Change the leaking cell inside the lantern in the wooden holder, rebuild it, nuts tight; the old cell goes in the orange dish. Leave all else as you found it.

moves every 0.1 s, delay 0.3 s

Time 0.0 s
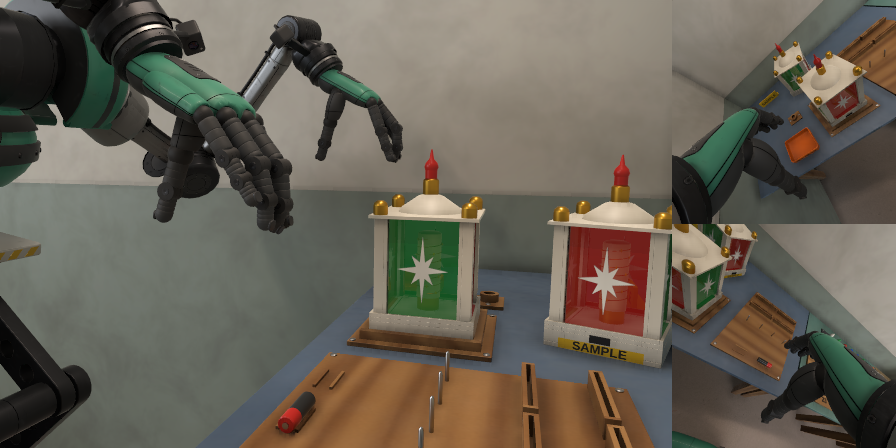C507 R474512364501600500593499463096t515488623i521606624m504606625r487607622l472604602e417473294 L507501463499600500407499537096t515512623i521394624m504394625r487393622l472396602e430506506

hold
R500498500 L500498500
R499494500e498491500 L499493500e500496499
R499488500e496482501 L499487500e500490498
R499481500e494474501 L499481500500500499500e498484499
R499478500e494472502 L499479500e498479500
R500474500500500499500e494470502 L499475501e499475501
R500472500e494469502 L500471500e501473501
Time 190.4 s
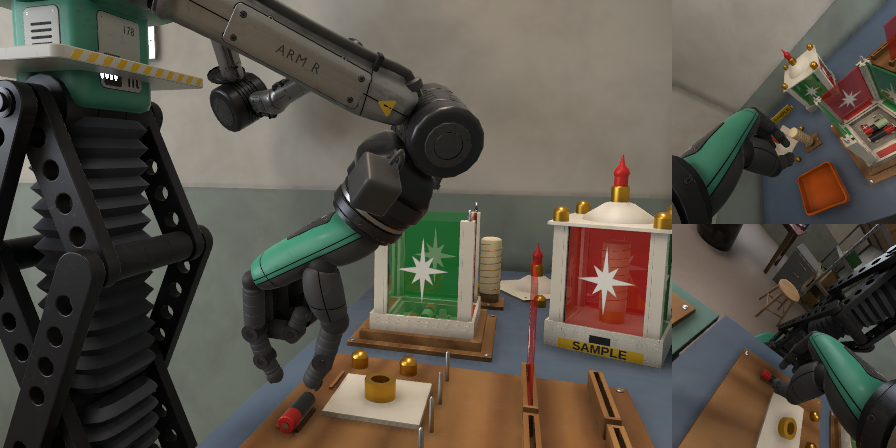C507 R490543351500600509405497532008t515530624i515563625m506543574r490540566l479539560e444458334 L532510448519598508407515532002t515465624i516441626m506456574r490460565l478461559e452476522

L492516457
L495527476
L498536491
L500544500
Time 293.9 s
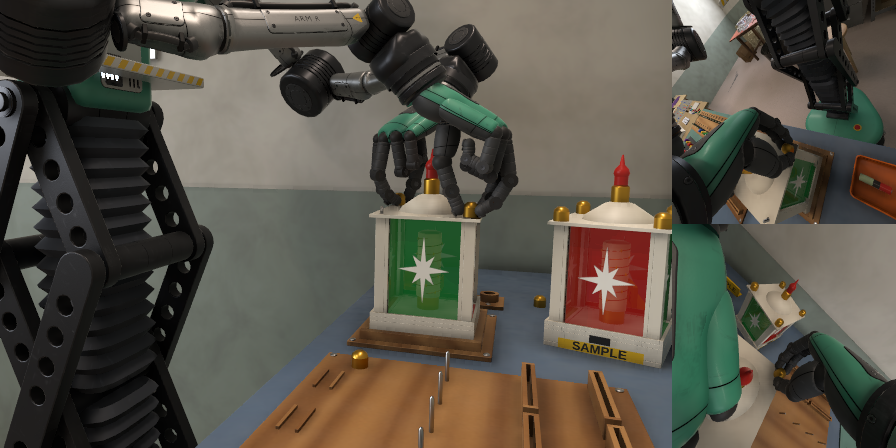C507 R538514399500600500598500481010t515534624i524559625m506558625r490542557l478541551e443472354 L521515434499600501590500544011t516466624i523439625m506441625r490459557l478459551e489468501

R501498500502441503500t500498500i500503500m500503500 L499500501497440499500t501501500
R500498500501442501500 L499500500498441499500e450512526
R500499500501442500500t500499500i500501500m500502500r500499502l500499501e529473499 L499500500499442499500
R501499500501441500500t500499500i500501500m500502500l500499504 L499500499499441499500t500501500m500499500r500500502l501500501e446515505
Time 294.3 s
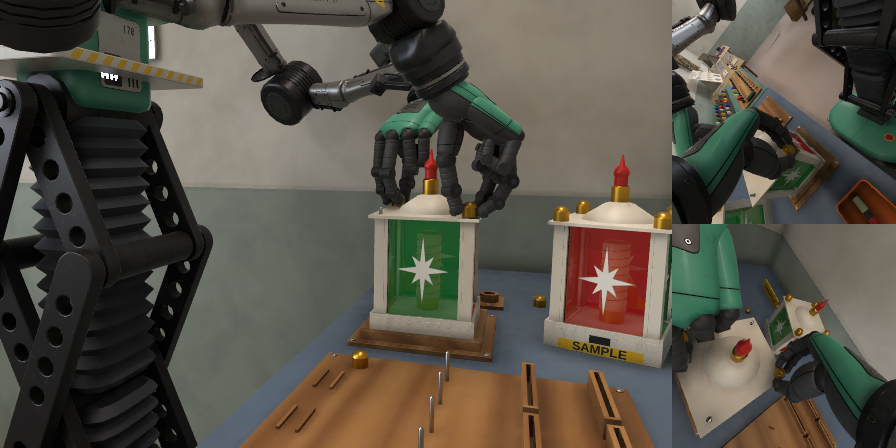C507 R537514399493600501593506536015t515531624i524562625m506561625r491542557l478541551e445467347 L520515434501600496552503586016t515468624i524437625m507438625r491460557l478460552e479472510

R501499500501439500500r499499506l500499503 L499500499499439499500l500500502
R500499501502440500500t500505500i500497500m501496500r499499508l501499507 L500500499499440500500t499496500i500504500m500504500r499500509l500501507e443522472
R499499501504448499500m501496500 L501499500500447501500t499496500
R499500500505454497500i500496500 L501499501500453503500t499499500i500504500m500504500
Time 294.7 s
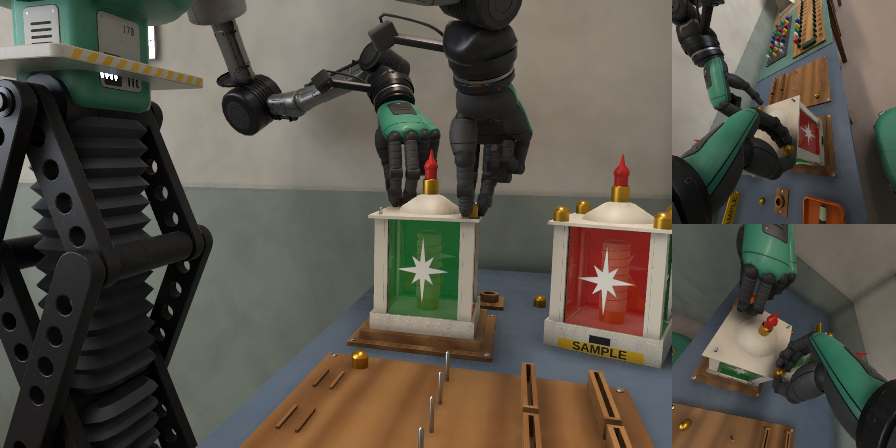C507 R538514399494600495538507592019t515530624i524564625m506564625r491541559l478540554e455457346 L520515434504600498474503596017t516469624i524437625m507437625r491460558l479460553e459477518

R499501499505463497500t499500500i500496500m500501500 L501500501500462503500t500498500i500499500m499500500e478509467
R500500499503479498500t500504499i499500500m500498500 L500500500500478502500t501493498i499502499m499503498r500500499l501499499e493503486
R500500500500498499500t500510497i499498499m499496499r500500497l500500498e502495498 L500500500501497500500t501488496i499504498m500505497r500500497l501499497
R501500500499518500500t500511497i499498499m499495498 L500499501500518500500m500505498
